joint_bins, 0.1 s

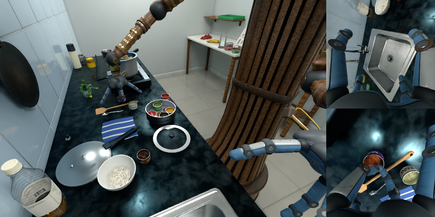R joints 67 64 -114 61 76 -58 -75, 621 -608 42, 0 0 -100, 20 98 0, 0, tips 0 -7 178, 142 0 161, 0 7 178, -139 0 164. L joints 19 -1 6 113 41 -81 19, 661 315 259, 67 -40 -63, -66 -70 -26, 195, tips 0 110 179, 110 0 179, 0 -110 179, -110 0 179. Torso joints 639. Base. Camera 944 324 619, -48 -65 -59, -79 61 -4

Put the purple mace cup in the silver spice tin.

131 131 128 135 127 125 131 0 128 128 128 126 128 130 128 128 128 130 128 129 128 128 128 128 128 128 128 255 128 128 128 128 128 128 128 128 128 128 128 128 128 128 128 128
